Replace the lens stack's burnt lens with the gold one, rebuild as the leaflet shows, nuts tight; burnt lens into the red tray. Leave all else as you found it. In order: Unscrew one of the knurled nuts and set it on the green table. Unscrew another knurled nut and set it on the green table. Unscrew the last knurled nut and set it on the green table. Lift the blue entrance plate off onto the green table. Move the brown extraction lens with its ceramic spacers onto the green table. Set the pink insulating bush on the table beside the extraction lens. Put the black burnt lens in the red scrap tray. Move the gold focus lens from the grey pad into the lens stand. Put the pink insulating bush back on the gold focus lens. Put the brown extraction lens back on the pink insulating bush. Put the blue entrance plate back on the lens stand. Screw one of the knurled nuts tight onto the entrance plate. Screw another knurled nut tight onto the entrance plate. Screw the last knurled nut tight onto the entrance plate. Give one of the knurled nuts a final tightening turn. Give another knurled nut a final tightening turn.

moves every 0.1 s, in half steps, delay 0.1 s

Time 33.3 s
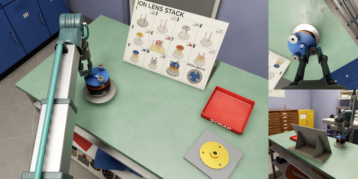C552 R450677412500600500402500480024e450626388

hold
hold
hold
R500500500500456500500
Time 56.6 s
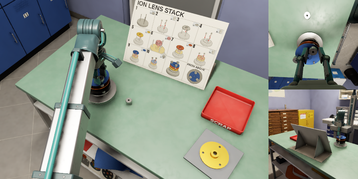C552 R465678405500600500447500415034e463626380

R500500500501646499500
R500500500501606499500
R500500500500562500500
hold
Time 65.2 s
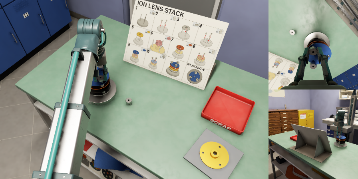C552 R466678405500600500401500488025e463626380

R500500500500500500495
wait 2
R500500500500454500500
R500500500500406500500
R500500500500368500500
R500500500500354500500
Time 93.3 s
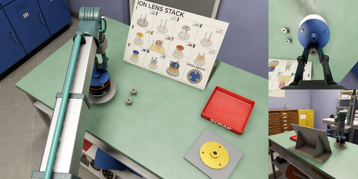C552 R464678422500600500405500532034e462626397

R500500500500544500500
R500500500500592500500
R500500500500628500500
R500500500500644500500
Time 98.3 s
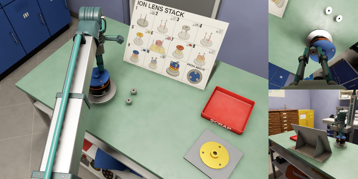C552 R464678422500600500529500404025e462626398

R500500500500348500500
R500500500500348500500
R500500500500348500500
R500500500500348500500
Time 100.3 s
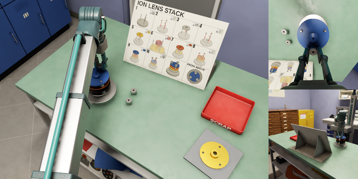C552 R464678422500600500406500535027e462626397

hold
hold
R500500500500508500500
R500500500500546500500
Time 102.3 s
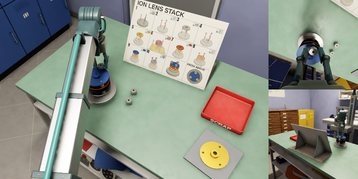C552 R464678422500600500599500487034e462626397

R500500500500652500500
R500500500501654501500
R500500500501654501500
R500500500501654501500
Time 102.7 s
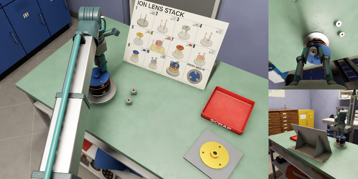C552 R464678422500600500557500418034e462626398

R500500500500652500500
R500500500500652500500
R500500500500652500500
R500500500500652500500
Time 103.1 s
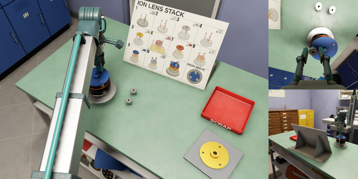C552 R464678422500600500477500403034e462626397

R500500500500652500500
R500500500500652500500
R500500500500646500500
R500500500500606500500
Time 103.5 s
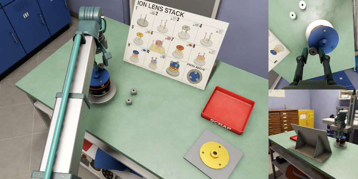C552 R464678422500600500412500452034e462626398

R500500500500562500500
hold
R500500500500508500487
hold
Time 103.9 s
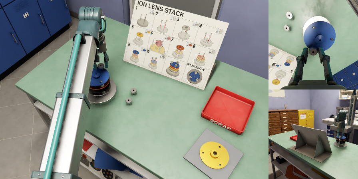C552 R464678422500600500401500487034e462626398

hold
hold
hold
hold
R500500500500500500495
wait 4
R500500500500454500500
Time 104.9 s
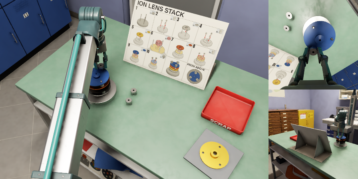C552 R464678422500600500401500487025e462626398

R500498500500406500500
R500498500500368500500
R500500500500354500500
R500500500500350500500
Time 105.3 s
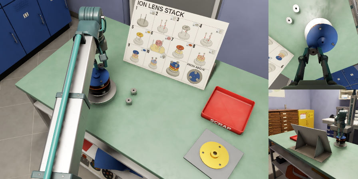C552 R464678422500600500413500451025e462626398

R500498500500348500500
R500498500500348500500
R500498500500346500500
R500498500500346500500
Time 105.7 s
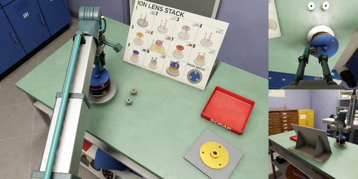C552 R464678422500600500477500403025e462626397

R500500500500346500500
R500500500500348500500
R500498500500348500500
R500498500500348500500
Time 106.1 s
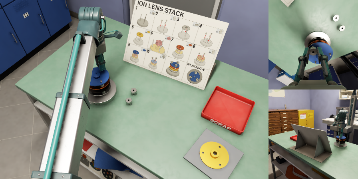C552 R464678422500600500557500418025e462626397

R500498500500348500500
R500498500500348500500
R500500500500346500500
R500500500500346500500
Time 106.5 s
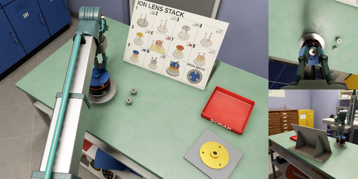C552 R464678422500600500599500487025e462626397

R500498500500346500500
R500498500500348500500
R500498500500348500500
R500498500500348500500
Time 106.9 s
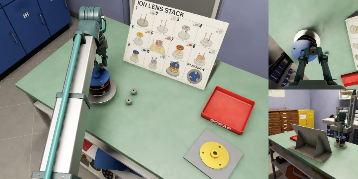C552 R464678422500600500576500565025e462626397

R500500500500346500500
R500500500500346500500
R500498500500346500500
R500498500500348500500
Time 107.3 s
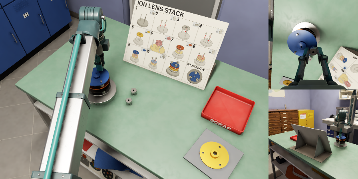C552 R464678422500600500503500600025e462626398

R500498500500348500500
R500498500500348500500
R500500500500354500510
R500500500500394500508
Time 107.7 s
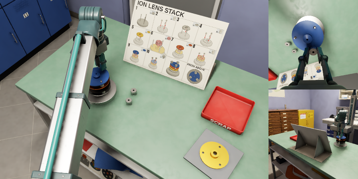C552 R464677422500600500428500569025e462626398

R500500500500438500500
hold
hold
hold
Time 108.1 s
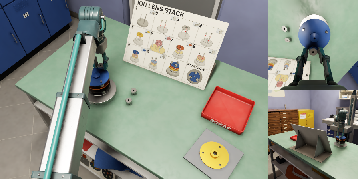C552 R464677422500600500404500529034e462626398

R500500500500508500500
R500500500500548500500
R500500500500592500500
R500500500500628500500
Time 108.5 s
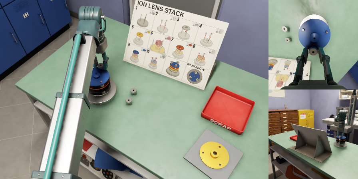C552 R464677422500600500406500534034e462626398

R500500500500644500500
R500500500500650500500
R500500500500652500500
R500500500500652500500
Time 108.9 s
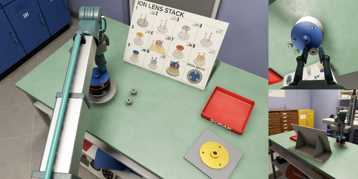C552 R464677422500600500452500588034e462626398

R500500500500652500500
R500500500500652500500
R500500500500654500500
R500500500500654500500
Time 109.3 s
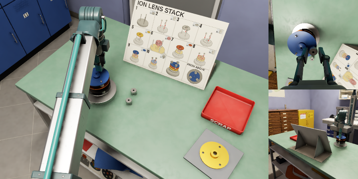C552 R464677422500600500533500594034e462626397

R500500500500652500500
R500500500500652500500
R500500500500652500500
R500500500500654500500
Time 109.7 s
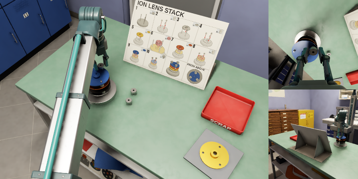C552 R464677422500600500592500538034e462626397

R500500500500652500500
R500500500500652500500
R500500500500652500500
R500500500500654500500
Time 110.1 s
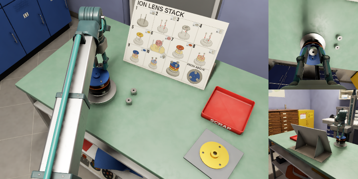C552 R464677422500600500590500457034e462626397

R500500500500654500500
R500500500500652500500
R500500500500652500500
R500500500500652500500
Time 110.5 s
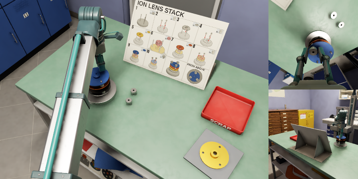C552 R464677422500600500528500404034e462626398

R500500500500652500500
R501500499501652501500
R501500499501652501500
R500498500500654500500
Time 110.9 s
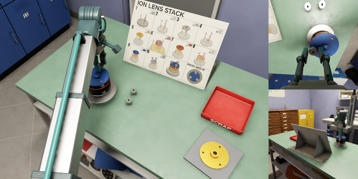C552 R464677422500600500448500415034e462626398

R500498500500646500500
R499500501500606500500
R500500500500560500500
hold
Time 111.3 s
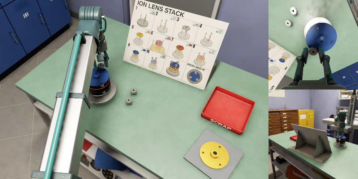C552 R464677422500600500403500476034e462626397

R500500500500508500466
hold
hold
hold
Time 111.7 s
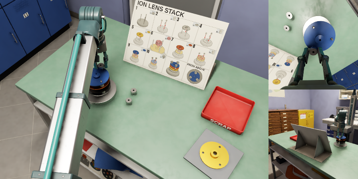C552 R464677422500600500401500487025e462626397

hold
hold
hold
hold
R500500500500454500500
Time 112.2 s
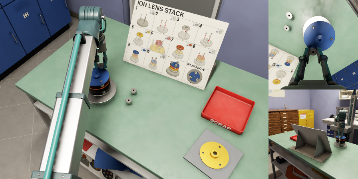C552 R464677422500600500401500487024e462626397

R500500500500408500500
R500500500500370500500
R500500500500356500500
R500500500500352500500
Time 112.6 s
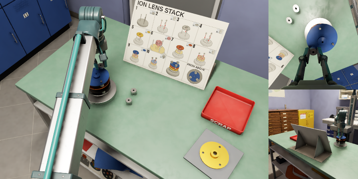C552 R464677422500600500413500452024e462626397

R500500500500350500500
R500500500500350500500
R500500500500348500500
R500500500500348500500
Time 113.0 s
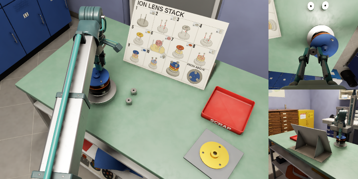C552 R464677422500600500475500403024e462625398

R500500500500348500500
R500500500500350500500
R500500500500350500500
R500500500500350500500
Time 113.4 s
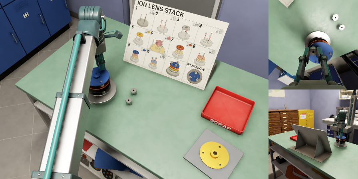C552 R464677422500600500555500416024e462625398

R500500500500348500500
R500500500500348500500
R500500500500348500500
R500500500500350500500
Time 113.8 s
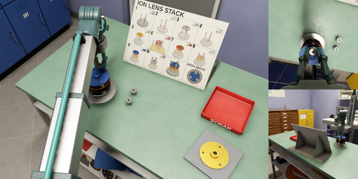C552 R464677422500600500599500484024e462625398

R500500500500350500500
R501500499500350500500
R501500499500348500500
R501500499500348500500
